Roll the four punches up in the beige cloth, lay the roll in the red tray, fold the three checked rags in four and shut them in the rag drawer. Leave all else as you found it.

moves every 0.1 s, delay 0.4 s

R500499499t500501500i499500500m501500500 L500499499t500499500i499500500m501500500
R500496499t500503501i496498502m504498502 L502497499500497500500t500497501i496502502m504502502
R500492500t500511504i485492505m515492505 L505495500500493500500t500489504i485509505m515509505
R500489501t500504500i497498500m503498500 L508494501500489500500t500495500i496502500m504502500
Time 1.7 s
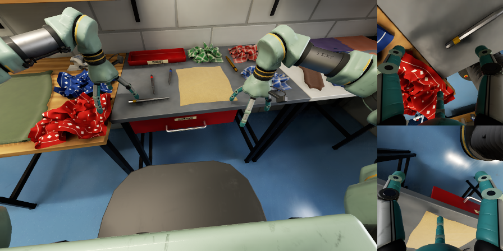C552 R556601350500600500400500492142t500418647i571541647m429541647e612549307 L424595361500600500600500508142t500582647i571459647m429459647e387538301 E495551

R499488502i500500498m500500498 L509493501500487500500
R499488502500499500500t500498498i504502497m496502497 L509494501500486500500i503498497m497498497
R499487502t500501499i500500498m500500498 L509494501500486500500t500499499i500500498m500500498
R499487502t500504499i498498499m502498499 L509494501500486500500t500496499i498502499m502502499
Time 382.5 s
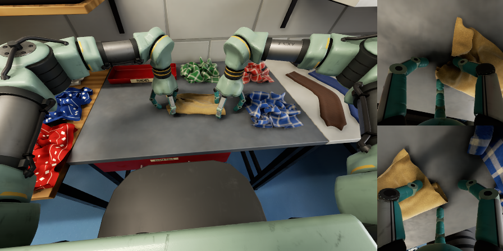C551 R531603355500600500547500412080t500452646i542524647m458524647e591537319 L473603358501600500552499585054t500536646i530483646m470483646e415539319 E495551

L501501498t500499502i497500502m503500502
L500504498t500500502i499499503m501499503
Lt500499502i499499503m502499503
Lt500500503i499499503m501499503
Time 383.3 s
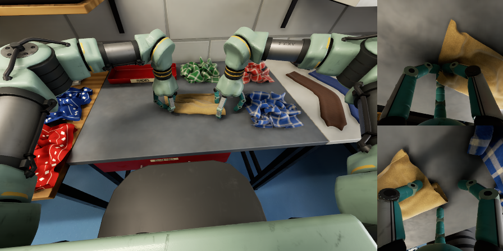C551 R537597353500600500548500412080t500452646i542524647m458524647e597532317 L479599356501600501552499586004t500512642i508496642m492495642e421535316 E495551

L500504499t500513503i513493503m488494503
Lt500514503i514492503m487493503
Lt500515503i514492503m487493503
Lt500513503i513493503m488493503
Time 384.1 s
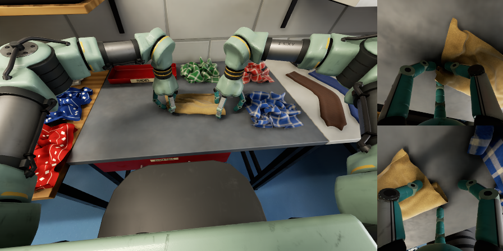C551 R531603355500600500547500412080t500452646i542524647m458524647e591537319 L474603358501600500552499585026t500522644i518490645m482490644e415539319 E495551

L499504499t500476490i471517483m529516484
Lt500475487i469518479m530517479
L500501498t500483492i480511487m520511487
L500501498t500490496i487507493m514507493
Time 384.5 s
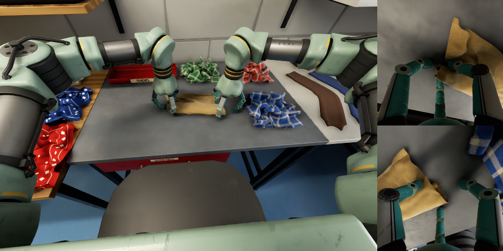C551 R531603355500600500547500412080t500452646i542524647m458524647e591537319 L474603358501600500552499585036t500527646i522487646m478487645e415539319 E495551

L500502498t500494498i491505496m510505496
Lt500496499i494503498m507503498
L500504499t500498500i497501500m503501500
Lt500500502i500499502m501499502
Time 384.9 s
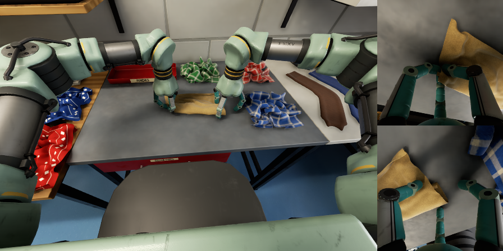C551 R537597352500600499548500412080t500452646i542524647m458524647e597532317 L480599355500600500552500586003t500512641i507497639m492496639e421535316 E495551

Lt500501502m500499502
L500504498t500504503i504498503m497498503
L500504498t500505503
L501504498t500501501i499501500m501501500
L501504498t500496499i492504496m507504496
L501504498t500490495i486508491m514508491
L501504498t500484491i478513484m522513484
L501503498t500481489i475515480m525515480
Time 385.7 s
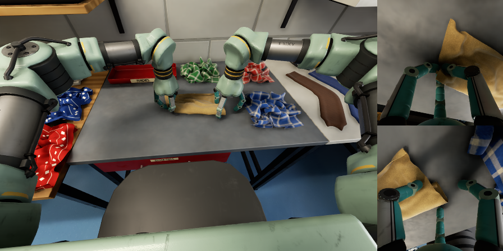C551 R537597353500600500548500412080t500452646i542524647m458524647e597532317 L480599356500600500552499586006t500512643i509495643m491495643e422535316 E495551

L501503498t500481488i475515479
L502504498m525515479
Lt500481488
hold
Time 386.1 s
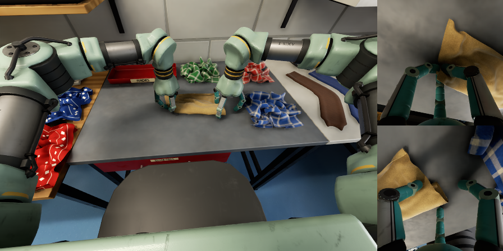C551 R537598353500600500548500412080t500452646i542524647m458524647e597532317 L480599356500600500552500586003t500511643i507496642m492495642e422535316 E495551

L501503498
L502503498
L502504498
hold
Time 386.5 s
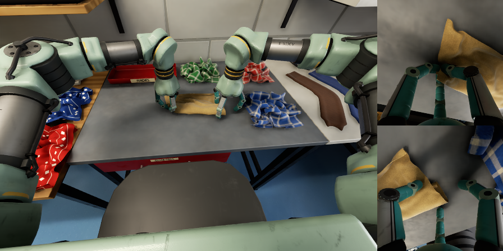C551 R537597353500600500548500412080t500452646i542524647m458524647e597532317 L481599356500600500552500586002t500510643i507496642m492495642e422535317 E495551

hold
hold
hold
hold
hold
L500503499
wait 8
R499500499
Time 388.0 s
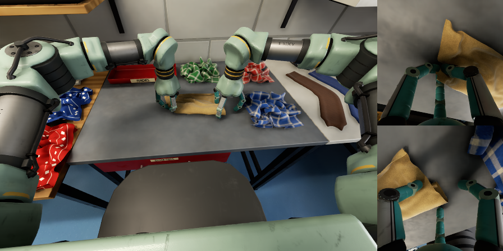C551 R537597353500600500548500412080t500452646i542524647m458524647e597532317 L481599356500600500552500586002t500510642i507496642m492495642e423535317 E495551

R499502499
R499503499
R500504499
R500505499
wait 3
Rt500502500i497498500m503498500
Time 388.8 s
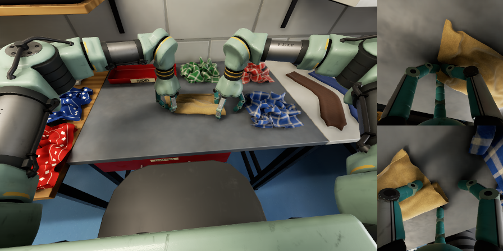C551 R537598353500600500548500412080t500452646i542524646m458524646e597533317 L481599356500600500552500586002t500510643i507496642m492495642e423535317 E495551

R500504499t500508499i490494499m510494499
Rt500514498i482490497m518490497
Rt500516497i479488495m521488495
R499503499t500497501i503502501m496502501
Rt500491502i511506503
Rt500487503
Rt500491502i508505502m491505502
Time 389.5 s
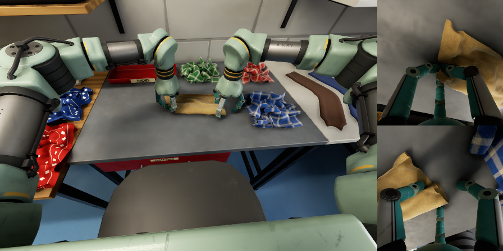C551 R531604355500600500548500412057t500461645i531518644m469518645e591538319 L476604358500600500552500585002t500510642i507496642m492495642e417540320 E495551

Rt500494501i507504501m493504501
Rt500496501i507504502m494503501
Rt500501500i499499501m501499501
R500504499t500510498i490494498m511493498
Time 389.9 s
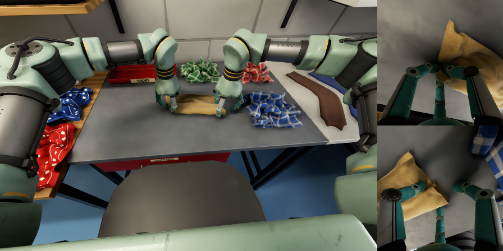C551 R531603355499600500548501412066t500456646i534520645m465520646e591538319 L476604358500600500552500585002t500510643i507496642m492495642e417540320 E495551

Rt500519496i479488494m523487494
Rt500525493i469483488m532482488
R500503498t500499501i506504502m494503502
R499502498t500489504m484509505
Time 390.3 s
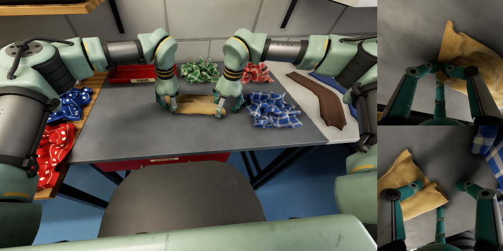C551 R531603355499600500548500412072t500453647i536521646m462522647e591538319 L476604358500600500552500585002t500510643i507496642m492495642e417540320 E495551

Rt500482505
Rt500486504i511506503m489507503
Rt500489502i509505502m492505502
Rt500492501m493504501
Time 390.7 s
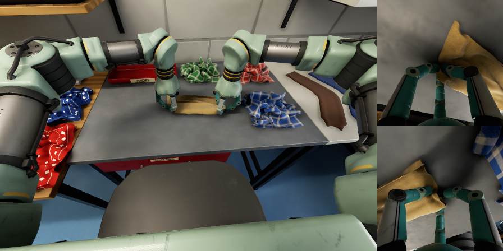C551 R536599353499600500548500412034t500472643i520512643m479512643e597533317 L481599356500600500552500586002t500510643i507496642m492495642e423535317 E495551

Rt500502499i499499500m501499500
R500504498t500511498i491494498m509494498
Rt500520496i480488494m521488494
Rt500526492i470483487m530482487
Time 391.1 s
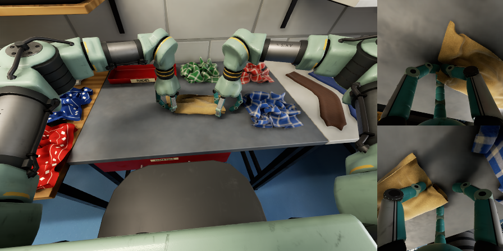C551 R530603355499600501548501412063t500457647i532519646m467519646e591538320 L476604358500600500552500585002t500510643i507496642m492495642e417540320 E495551

R500503498t500522493m524486489
Rt500511498i490495497m510494497
R499501499t500501502i502501505m499501504 L500503498
R499501499t500497504i505504507m496504506
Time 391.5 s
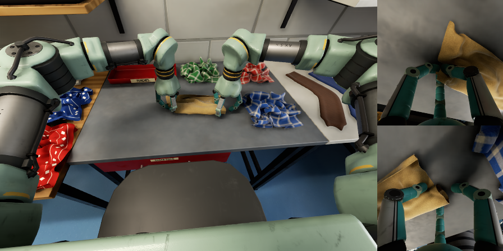C551 R530604355499600500548501412037t500469644i521512643m479512643e591538320 L476604358500600500552500585002t500510643i507496642m492495642e417540320 E495551

R499503499m496503505
Rt500500503i501501503m499501503
Rt500506500i492495497m508495497
Rt500514495i481489489m519489489
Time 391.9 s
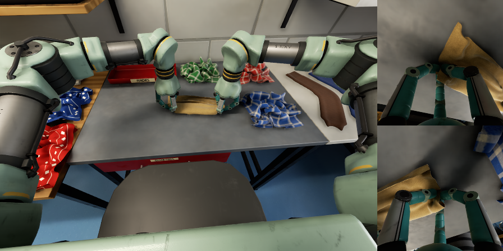C551 R535599353499600500548500412008t500484642i508504640m491505640e597533318 L481599356500600500552500586002t500510643i507496642m492495642e423535317 E495551

Rt500510496i485491491m515491491
Rt500496501i502501500m498500499
Rt500482504i518511505m481509505
Rt500478505i524514506m476512506
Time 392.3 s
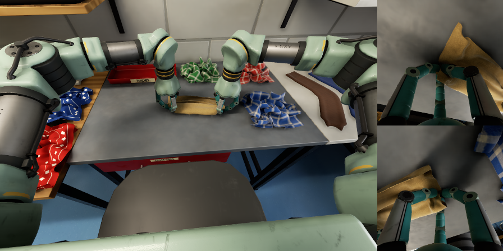C551 R530604355499600500547501412004t500487642i508504642m492505642e591538320 L476604358500600500552500585002t500510643i507496642m492495642e417540319 E495551

Rt500476506i522513505m475513506
Rt500480504i519511503m478512503
R500505499t500483503i516509503m482510503
R499505499t500485502i514508502m485509502
